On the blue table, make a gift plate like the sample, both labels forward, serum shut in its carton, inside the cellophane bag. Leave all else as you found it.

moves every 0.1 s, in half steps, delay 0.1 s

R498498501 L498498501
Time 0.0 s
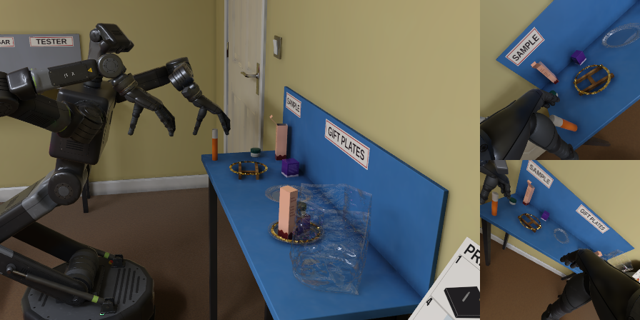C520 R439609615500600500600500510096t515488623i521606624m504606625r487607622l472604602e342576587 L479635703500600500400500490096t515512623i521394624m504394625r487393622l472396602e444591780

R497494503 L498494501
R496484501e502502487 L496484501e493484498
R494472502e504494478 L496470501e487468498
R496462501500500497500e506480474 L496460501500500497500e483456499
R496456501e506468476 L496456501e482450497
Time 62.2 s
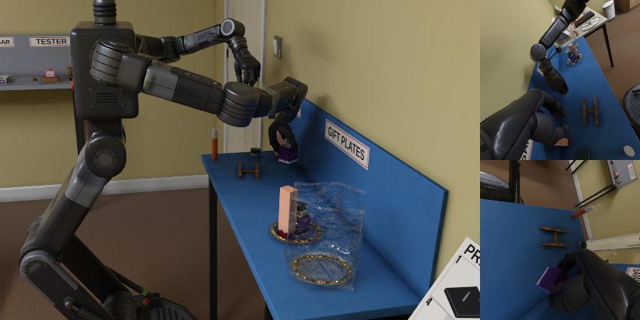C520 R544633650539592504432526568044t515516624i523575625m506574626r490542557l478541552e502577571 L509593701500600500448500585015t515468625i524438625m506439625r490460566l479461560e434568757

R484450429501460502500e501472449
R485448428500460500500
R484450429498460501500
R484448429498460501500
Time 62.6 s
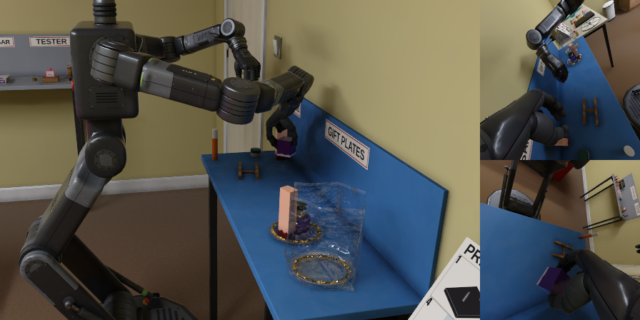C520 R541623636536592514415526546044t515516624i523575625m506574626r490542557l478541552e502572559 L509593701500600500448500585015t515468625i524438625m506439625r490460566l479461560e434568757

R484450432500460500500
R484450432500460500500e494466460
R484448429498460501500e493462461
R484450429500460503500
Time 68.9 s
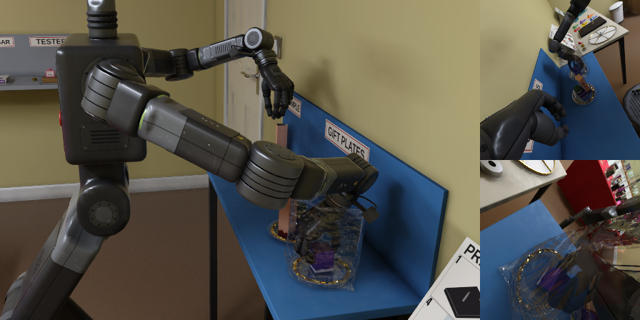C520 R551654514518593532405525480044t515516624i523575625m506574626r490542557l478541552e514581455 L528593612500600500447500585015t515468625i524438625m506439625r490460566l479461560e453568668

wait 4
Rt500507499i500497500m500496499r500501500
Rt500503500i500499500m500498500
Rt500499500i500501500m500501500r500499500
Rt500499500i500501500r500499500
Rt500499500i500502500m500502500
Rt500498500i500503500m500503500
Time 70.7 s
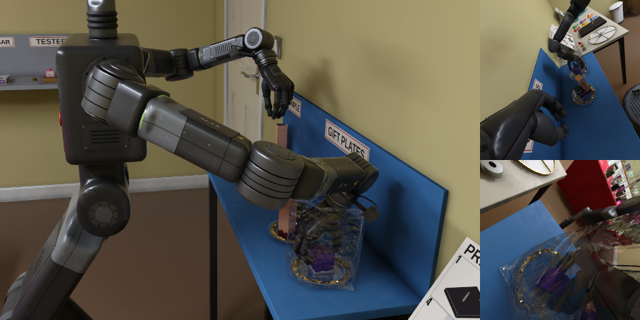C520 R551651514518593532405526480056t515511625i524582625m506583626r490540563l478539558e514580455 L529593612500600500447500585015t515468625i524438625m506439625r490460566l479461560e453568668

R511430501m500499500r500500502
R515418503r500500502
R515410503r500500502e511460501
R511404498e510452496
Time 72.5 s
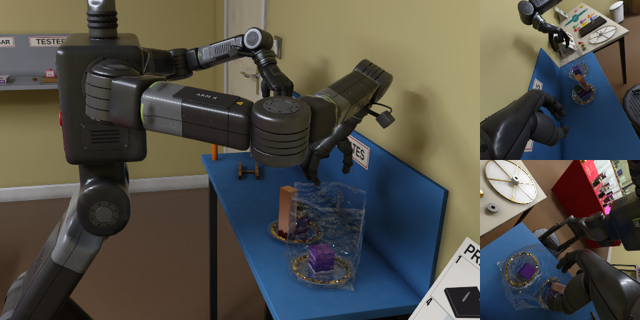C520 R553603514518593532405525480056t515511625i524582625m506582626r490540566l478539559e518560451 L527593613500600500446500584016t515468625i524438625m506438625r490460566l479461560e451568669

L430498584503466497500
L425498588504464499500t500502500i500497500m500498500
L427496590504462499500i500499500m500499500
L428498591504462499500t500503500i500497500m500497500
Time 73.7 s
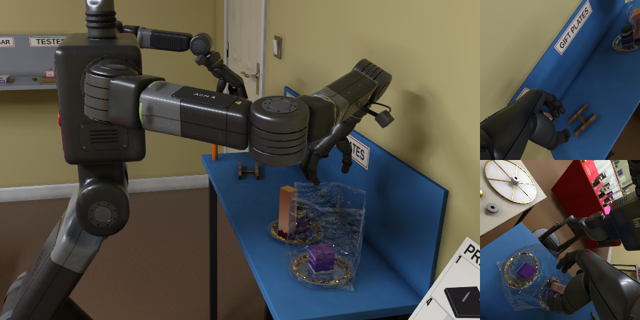C520 R553602515518593532405526480056t515511625i524582625m506582626r490540566l478539559e518560451 L498603671497600509401496510031t514476625i524430625m506430625r490460566l479461560e399546673

L546568581507450502500t501501500i500499500m500499500
L548566580507450502500t500506500i500494500m500495500
L548566580505450503500t500501500i500499500m500499500
L548566580505450503500t500506500i500495500m500494500e577560500
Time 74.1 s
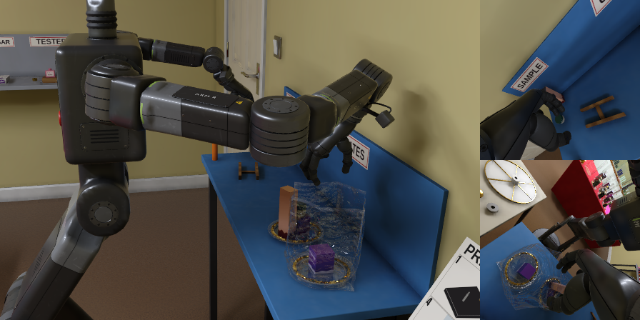C520 R553603515518593532405526480056t515511625i524582625m506582626r490540566l478539559e518560451 L506618689491599510403494475039t515480625i524426625m506426625r490460566l479461560e410556676

L548566580507448505500t500501500i500499500m500499500e584560493
L549564582507448505500t500506500i500494500m500494500e595558487
Re499496498 L549566582504450505500t500501500i500499500m500499500
L543558571504456505500t500505500i500495500m500495500
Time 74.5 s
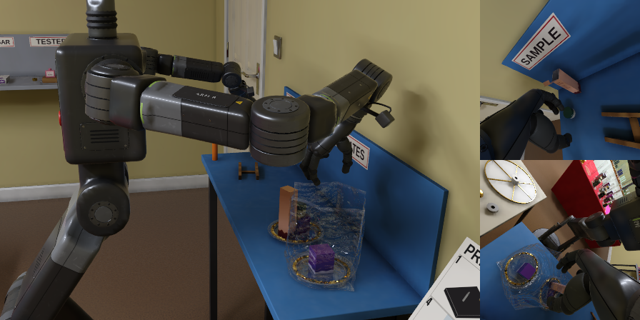C520 R553603515518593532405526480056t515511625i524582625m506582626r490540566l478539559e518560451 L515632707484598508419492441047t515484625i524422625m506422625r490460566l479461560e427568675

L535550559504462505500
L522532534504476502500
L511510509503490500500
L503496497
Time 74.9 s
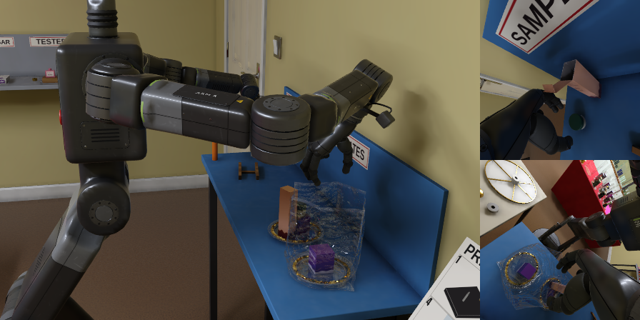C520 R553603515518593532405525480056t515511625i524582625m506582626r490540566l478539559e518559451 L522643720479598504438491422056t515488625i524417625m507417625r490460566l479461560e445576669

hold
hold
hold
hold
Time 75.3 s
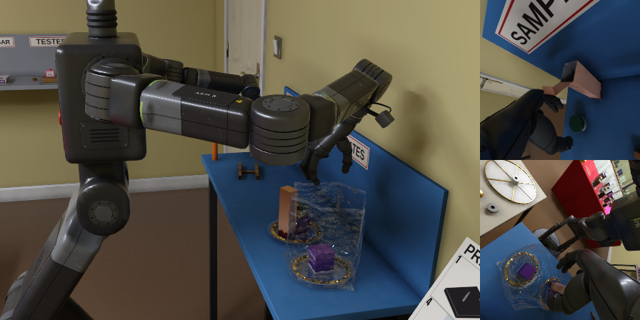C520 R553603515518593532405526480056t515511625i524582625m506582626r490540566l478539559e518559451 L522643720480598505438491422057t515489625i524417625m507417625r490460566l479461560e445576669

L500496494
L502496493
hold
hold
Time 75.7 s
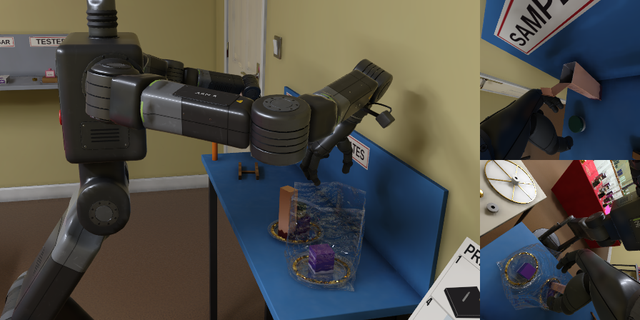C520 R553603515518593532405525480056t515511625i524582625m506582626r490540566l478539559e518559451 L523643720480598505438491422057t515489625i524417625m507417625r490460566l479461560e446576669

L499500498
L497518500
L496538501
L497546500
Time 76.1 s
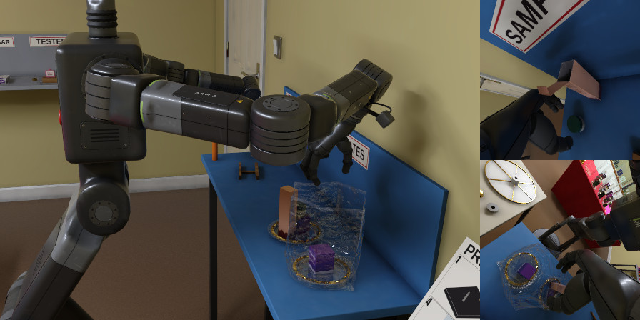C520 R553603515518593532405526480056t515511625i524582625m506582626r490540566l478539559e518559451 L523647720480598505438491422057t515489625i524417625m507417625r490460566l479461560e447578668

L499544498
L497540497
L497534497
L499520498
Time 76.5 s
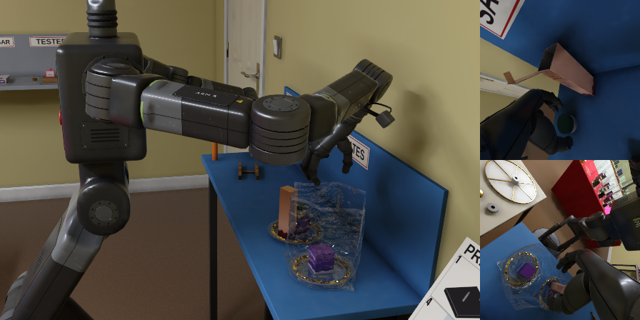C520 R553603515518593532405525480056t515511625i524582625m506582626r490540566l478539559e518559451 L523655720479598505438491422057t515489625i524417625m507417625r490460566l479461560e449581666

L499506498
hold
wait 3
L497494500
hold
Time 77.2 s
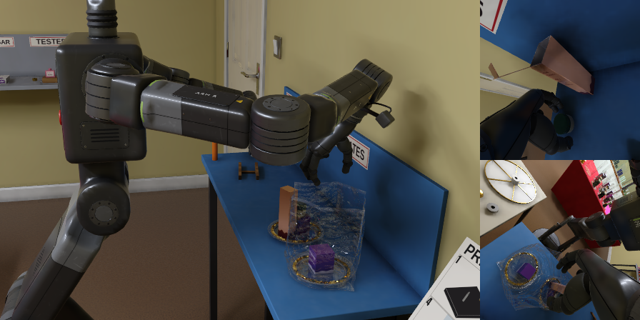C520 R553603515518593532405526480056t515511625i524582625m506582626r490540566l478539559e518559451 L523657720480598505438491422057t515489625i524417625m507417625r490460566l479461560e450582665

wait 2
Lt500494500i500505500m500505500
hold
Li500505500m500505500
Lt500496500i500505500m500505500
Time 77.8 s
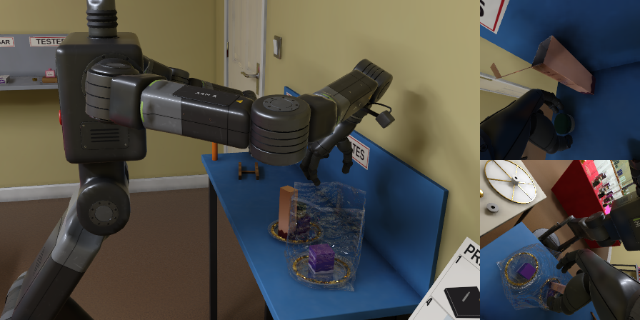C520 R553603515518593532405525480056t515511625i524582625m506582626r490540566l478539559e518559451 L522657720480598505438491422049t515485625i524421625m506421625r490460566l479461560e450582665

Lt500496500i500505500m500505500
Lt500496500i500505500m500505500
Lt500495500i500505500m500505500
Lt500495500i500505500m500505500
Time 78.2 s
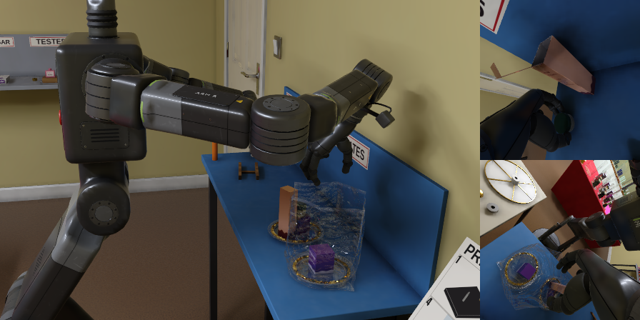C520 R553603515518593532405526480056t515511625i524582625m506582626r490540566l478539559e518559451 L522657720480598505438491422039t515481625i524427625m506426625r490460566l479461560e450582665

Lt500500499i500505500m500505500
Lt500496499i500501500m500502499
Lt501491498i499502499m500502498r500500497l500500498
Lm500501499l500500497
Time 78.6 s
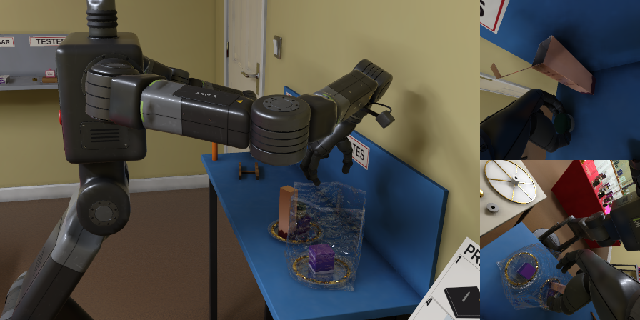C520 R553603515518593532405525480056t515511625i524582625m506582626r490540566l478539559e518559451 L522657720480598505438491422035t515480624i524430626m506430625r490460566l479461560e450582665

Li499503499m500503499r500500497
Lm500504499r500500497l501500497
Lt500493499r500500497
Lr500500497l501499498
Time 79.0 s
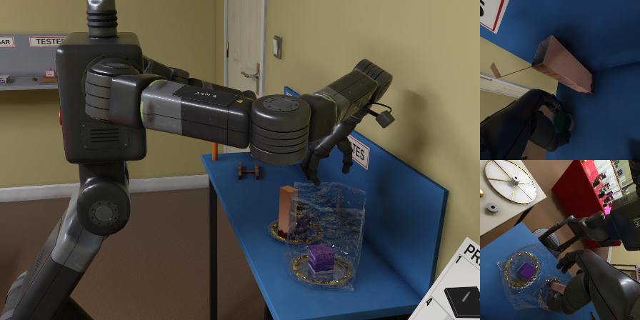C520 R553603515518593532405526480056t515511625i524582625m506582626r490540566l478539559e518559451 L522657720480598505438491422034t515478624i523429625m507429625r490460562l479461556e450582665

Lr500500497l500499498
R498498494499502498500 L499492496
R494490484497518500500 L498476489500502500500
R489482472495534504500 L496458477500506500500r499499499l500499499
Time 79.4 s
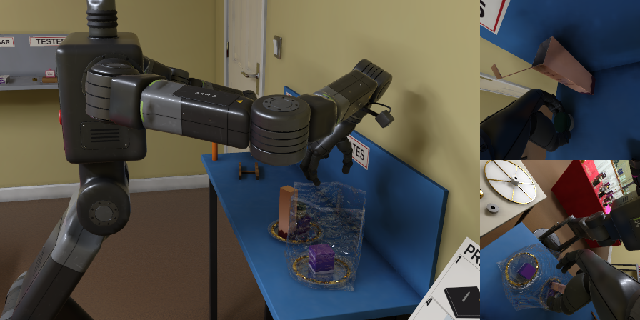C520 R553603514519593531405526481056t515511625i524582625m506582626r490540566l478539559e517559451 L523656720480598505438491422034t515478624i523429625m507429625r490460559l479460554e450582665

R486476462495548507500 L493450446500516500500
R485474458494554508500 L490454411500524500500
R483474456494558508500e475486456 L488460391500530500500r500499499l500499499
R485474458495556510500e473484457 L489462386500532500500
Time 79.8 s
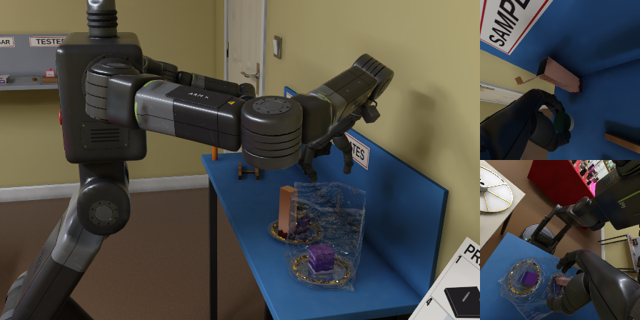C520 R551598506524595520403521514056t515511625i524582625m506582626r490540566l478539559e514558444 L521648707481598508429492430034t515478624i523429625m507429625r490459558l478459553e440578670

R488474458495556510500e473486460 L489464386498534501500
R488474458495556510500 L489462386498534501500
R488476458496556511500 L489466386498532501500e478478508
R486474456499556511500 L490464387497532500500
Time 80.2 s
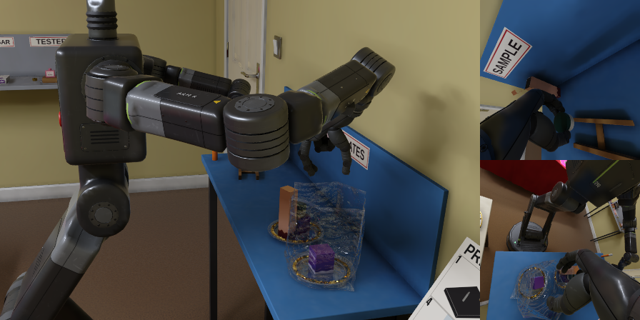C520 R548592496522598505418515555056t515511625i524582625m506582626r490540566l478539559e506555432 L519640681483598513413492451034t515478624i523429625m507429625r490458557l478458552e429572674

R488474455499556511500 L489462386497534500500
R488476455501556510500 L489462386498534501500
R486474456502556511500 L489462386500532500500
R488474455502556511500 L490464387500532500500
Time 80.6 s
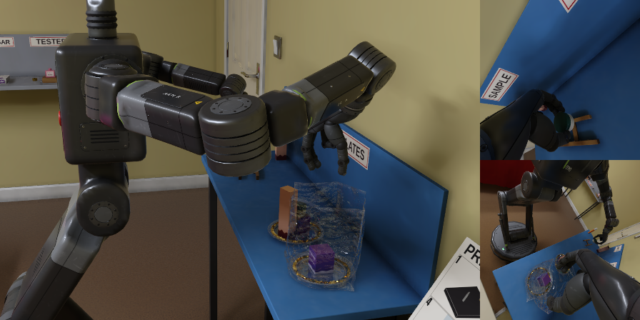C520 R546588488515599498442510581056t515511625i524582625m506582626r490540566l478539559e500554426 L518633661486598516405492471034t515478624i523429625m507429625r490458557l478458552e428571674

R489474457504556510500 L490464390498532501500
R489474457505556509500 L490464390498532501500
R488474455505556509500 L488464389498532501500e534506494
R488474455506556510500 L488462389500534500500
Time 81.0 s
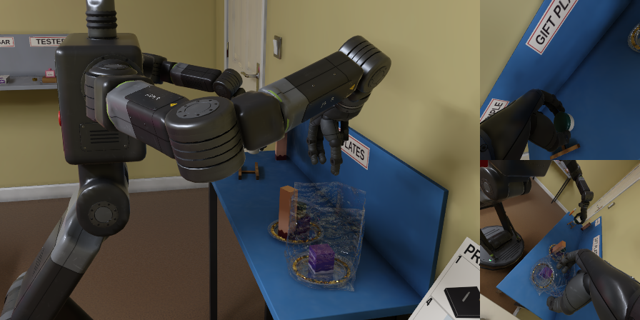C520 R543583478505600496483504598056t515511625i524582625m506582626r490540566l478539559e487553416 L516625635491598519400491496034t515478624i523429625m507429625r490458557l478458552e433572673

R488474458507552508500 L488462389500534500500
R490478464507544505500 L488464389498532501500
R493488480504526505500 L490466390498532501500
R498496494 L490464390500532500500
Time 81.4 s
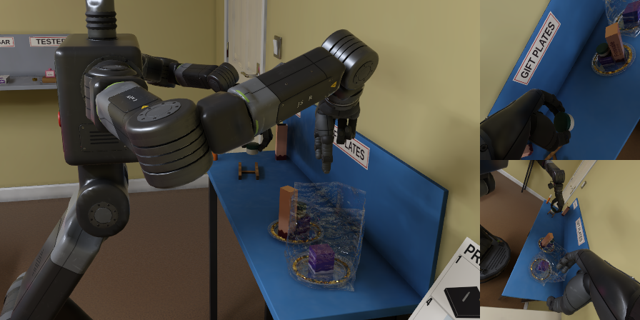C520 R541579471501600500512500599056t515511625i524582625m506582626r490540566l478539559e478553411 L514618614495598521402491517034t515478624i523429625m507429625r490458557l478458552e441575671

R501498502500500500500 L490464390500532500500
L490464390498534501500e583504458
R500498503 L491464392498534501500
L490464390500532500500t499493499i500504499r500499500
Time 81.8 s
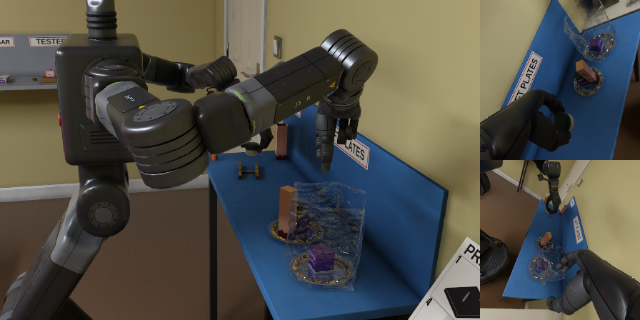C520 R541578470500600500514500599056t515511625i524582625m506582626r490540566l478539559e477552411 L512610588500598521410491543034t515478624i523429625m507429625r490458557l478458552e462577661

L492466390500532500500
L498466391498532501500
L511470393498532501500
L524474393497532500500
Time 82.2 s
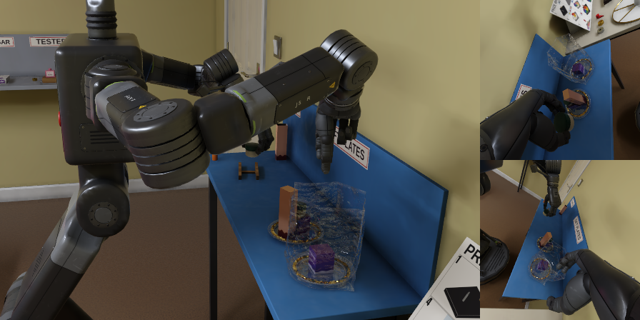C520 R541579470500600500514500599056t515511625i524582625m506582626r490540566l478539559e477552411 L512604568504598521420491560034t514478624i524429625m507429625r490458557l478458552e476578649

L539482398499530498500
L550486404499528498500
L562490410499524498500
L570494413499524498500
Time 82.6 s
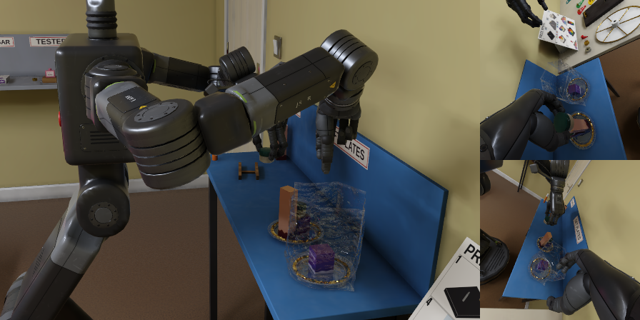C520 R541579470500600500514500599056t515511625i524582625m506582626r490540566l478539559e477552411 L524601544509598519437491577034t514478624i524429625m507429625r490458557l478458552e492575627

L574498418499524498500
L577498418499524498500e530480419
L577498418497522500500e526478414
L577496421499522498500t502493499e522466418
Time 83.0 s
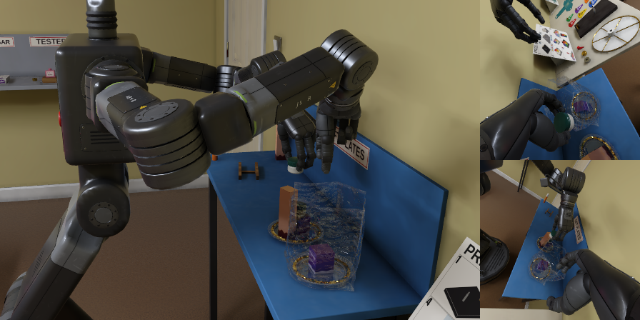C520 R541579470500600500514500599056t515511625i524582625m506582626r490540566l478539559e477552411 L540601526511598518451490586034t514478624i524429625m507429625r490458557l478458552e499571610

L566498430499520498500e518452426
L554496446497514497500e513450441
L530496471497508497500e507470462
L510498494e502486487
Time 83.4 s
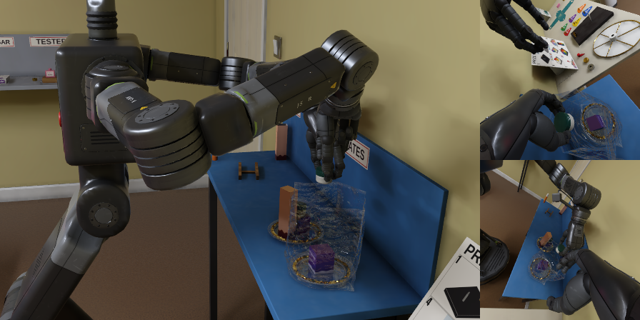C520 R541579470500600500514500599056t515511625i524582625m506582626r490540566l478539559e477552411 L551601514513598516460490591034t515478624i524429625m507429625r490458557l478458552e501564599

Le500498500
hold
hold
hold
